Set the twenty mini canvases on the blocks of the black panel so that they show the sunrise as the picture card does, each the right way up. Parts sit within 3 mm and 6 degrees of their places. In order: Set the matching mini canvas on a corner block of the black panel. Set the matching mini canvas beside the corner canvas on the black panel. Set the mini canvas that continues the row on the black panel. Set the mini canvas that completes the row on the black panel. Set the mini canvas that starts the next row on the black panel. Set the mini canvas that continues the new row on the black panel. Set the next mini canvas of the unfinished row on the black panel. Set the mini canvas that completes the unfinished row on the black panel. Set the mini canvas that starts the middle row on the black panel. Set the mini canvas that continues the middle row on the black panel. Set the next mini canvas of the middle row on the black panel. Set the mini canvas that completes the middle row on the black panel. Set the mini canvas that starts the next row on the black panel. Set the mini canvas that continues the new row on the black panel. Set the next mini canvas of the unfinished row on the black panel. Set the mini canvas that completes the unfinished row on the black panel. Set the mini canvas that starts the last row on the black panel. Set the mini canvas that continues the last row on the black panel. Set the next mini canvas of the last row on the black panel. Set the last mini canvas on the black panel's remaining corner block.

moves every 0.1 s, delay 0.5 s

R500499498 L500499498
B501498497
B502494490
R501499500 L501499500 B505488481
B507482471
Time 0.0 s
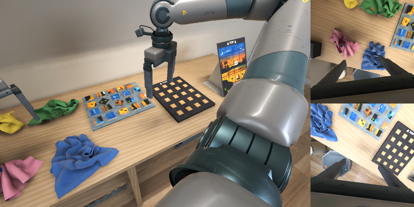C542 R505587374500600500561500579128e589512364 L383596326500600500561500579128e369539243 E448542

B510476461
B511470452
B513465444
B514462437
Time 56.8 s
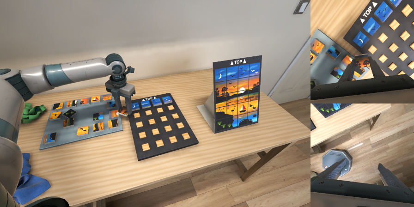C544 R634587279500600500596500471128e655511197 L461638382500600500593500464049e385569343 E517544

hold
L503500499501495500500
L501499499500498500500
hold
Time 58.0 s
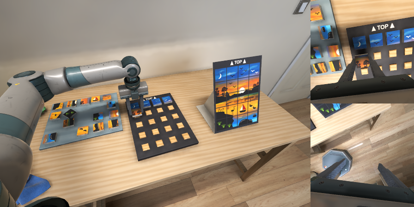C544 R634587279500600500596500471128e655511197 L474641383500600500596500528049e396574349 E517544

L499505500
L499504499500500499510
L499501499500500499504
hold
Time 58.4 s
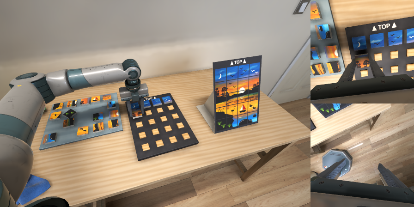C544 R634587279500600500596500471128e655511197 L474645383500600500596501529049e397576348 E517544

L499492499
L499486500e501490503
L495479503
L488476508
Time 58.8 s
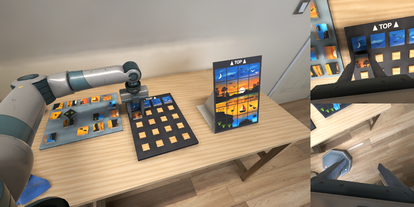C544 R634587279500600500596500471128e655511197 L474647383500600500596500529059e397577348 E517544

L477477516
L465480525500501500503
L454487533
L446492539
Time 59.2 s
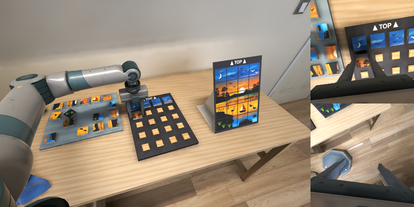C544 R634587279500600500596500471128e655511197 L474646383500600500596500529053e396576348 E517544

L442496542500501500500
L441498543
L440501543e490494495
L441503543501501501500e494494497
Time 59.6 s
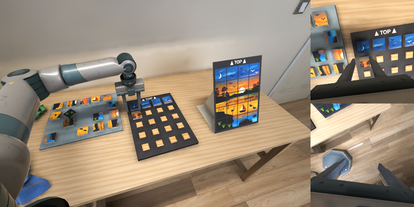C544 R634587279500600500596500471128e654511197 L468639387500600500596500529056e393571347 E517544

L443508541
L448512537501501501500
L457515530
L467514523
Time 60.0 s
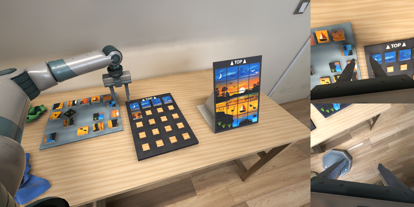C544 R634587279500600500596500471128e655511197 L451637400501600499596500528056e387569344 E517544

L480510514
hold
hold
hold
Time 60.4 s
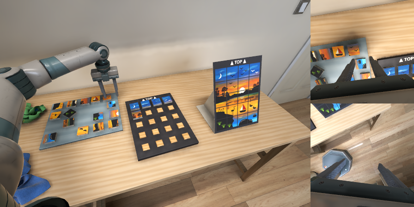C544 R634587279500600500596500471128e655511197 L433639414500600499596500527056e386568343 E517544

hold
hold
hold
hold
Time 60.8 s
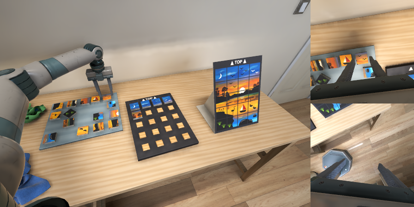C544 R634587279500600500596500471128e655511196 L425643420500600499596500527056e387569344 E517544

L501499499
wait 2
L500505498
L499511498
L499515498
L499514499
L499510499
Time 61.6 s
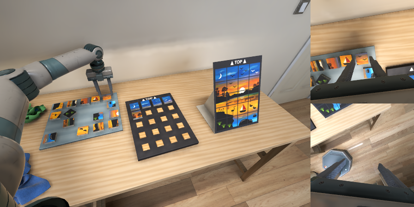C544 R634587279500600500596500471128e655511197 L425643420500600500596500527056e387570344 E517544

L500506499
hold
L500501499
hold
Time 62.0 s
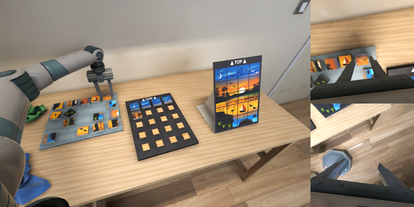C544 R634587279500600500596500471128e655511197 L425646420500600500596500527056e387571344 E517544

L499499499500500500489
hold
L500499499500500500494
hold
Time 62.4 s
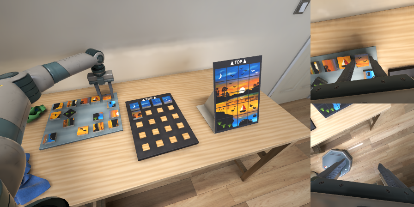C544 R634587279500600500596500471128e655511197 L425649420500600500596500526056e387572344 E517544

L500495499
L500489499
L502481498
L506476496
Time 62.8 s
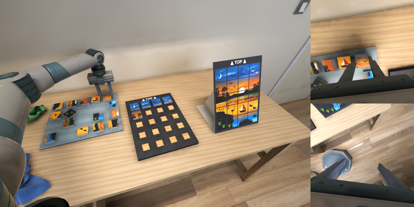C544 R634587279500600500596500471128e655511197 L425649420500600500596501527049e387572344 E517544

L516474491e500488502
L528475485
L542479478
L553485472
L561492469500499499500
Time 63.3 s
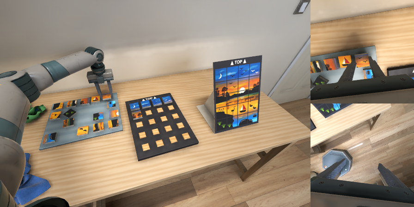C544 R634587279500600500596500471128e655511197 L425646419500600500596501527049e387571344 E517544

L564496467e518504510
L565498466e522504512
L565499466e527505514
L566500466499499500500e530507514
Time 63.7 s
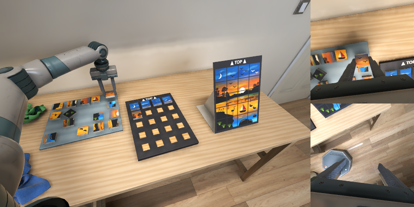C544 R634587279500600500596500471128e655511197 L434638415499600500596501527049e387568344 E517544

L566501466e534507515
L563504467e537508515
L560507469e536509513
L552509472500499499500
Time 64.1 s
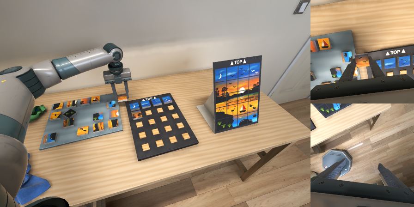C544 R634587279500600500596500471128e655511197 L455637405500600500596500527049e391569347 E517544

L542509477
L529507484
L516504491
hold
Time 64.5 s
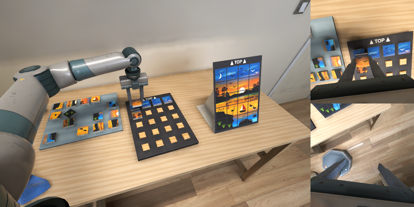C544 R634587279500600500596500471128e654511197 L476638395499600500596501528049e401571351 E517544

hold
hold
hold
L500505499
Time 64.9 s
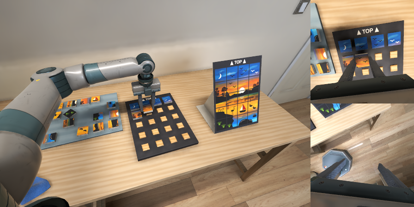C544 R634587279500600500596500471128e654511197 L489641388500600500596500529049e410574354 E517544

L500511499
L500514499
L499513499
L499510499
L499507499
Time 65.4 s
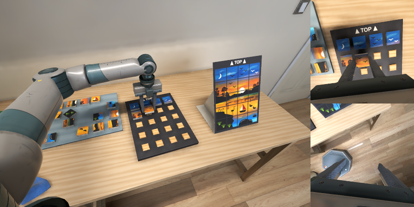C544 R634587279500600500596500471128e654512197 L490641387500600500596500529049e411574355 E517544

L499505500
L499504499500500500510
L499504499500500500505
hold
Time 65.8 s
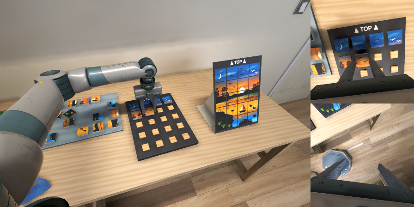C544 R634587279500600500596500471128e654512197 L490646387500600500596500529049e412576354 E517544

hold
L499497499
L499492499
L498485500
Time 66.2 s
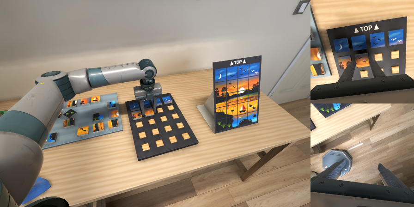C544 R634587279500600500596500471128e654512197 L490647387500600500596500529056e412577354 E517544

L494480500
L486477499
L472478498500501500500
L459481498500502500506e465485490
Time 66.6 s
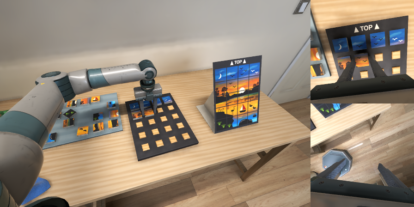C544 R634587279500600500596500471128e654512197 L490647387500600500596500529054e412578354 E517544

L445486498
L436492497499502500500
L431498496499502500500
L430503497499503500500
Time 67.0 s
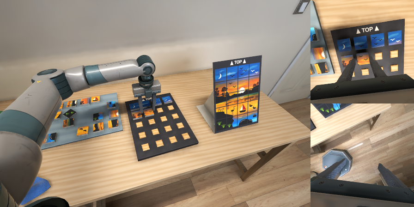C544 R634587279500600500596500471128e654512197 L488641387500600500596500529054e410575354 E517544

L433508497500503500500
L439512497
L449514497500502500500
L462513498
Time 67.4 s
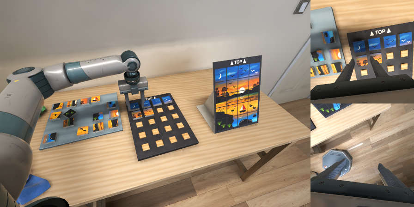C544 R634587279500600500596500471128e654512197 L471637387500600500596500527060e397571350 E517544

L476509499
hold
hold
hold
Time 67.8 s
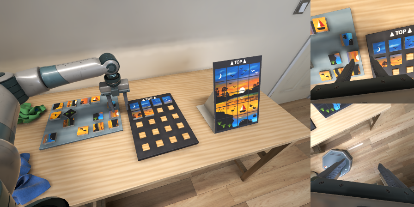C544 R634587279500600500596500471128e655512197 L451640386500600500597500524060e381570340 E517544

hold
L498505499
L498511499
L498515499
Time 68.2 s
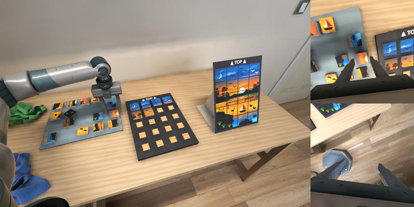C544 R634587279500600500596500471128e655511197 L443643386500600500597500523060e375571335 E517544

L499514499
L500510499
L500506499
hold
L499501499500500500485
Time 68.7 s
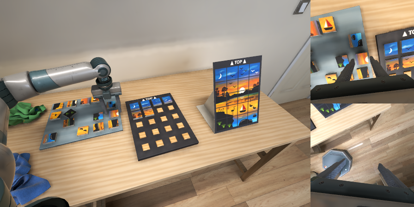C544 R634587279500600500596500471128e655511197 L442645386500600500597500523060e375571335 E517544

hold
hold
L500500500500500500493
L500499500
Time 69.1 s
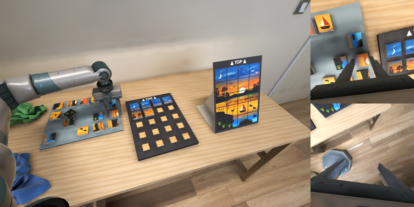C544 R634587279500600500596500471128e655511197 L442649386500600500597500523060e375573334 E517544

L500493499e501495502
L500486499500500500504e500492502
L503479500500502500500
L509476500500506500500
L521475501500515500500
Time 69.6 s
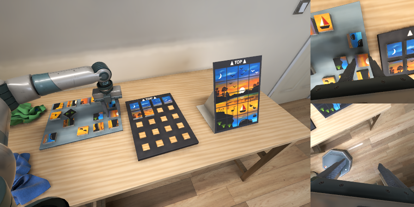C544 R634587279500600500596500471128e655511197 L442649386500600500597500523049e375573334 E517544

L533476503500523500500
L546482504500532500500
L556488505500538500500
L562493505500542500500
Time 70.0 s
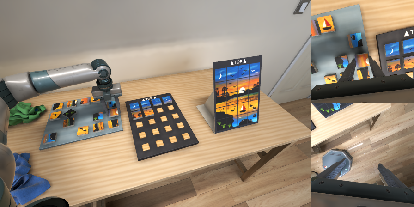C544 R634587279500600500596500471128e655511197 L443645386500600500597500522049e375571335 E517544

L564496506501543500500e552500530
L564498506501544500500e554499528
L564499506501544500500
L564501505500544500500
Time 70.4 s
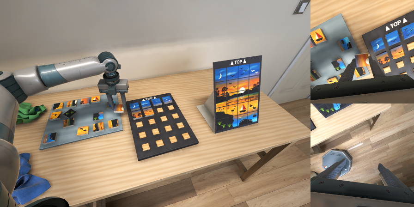C544 R634587279500600500596500471128e655511197 L454638387500600500600500496049e381569340 E517544

L563503505500544500500
L560506505500542499500
L556508505501538499500
L546508504501532499500
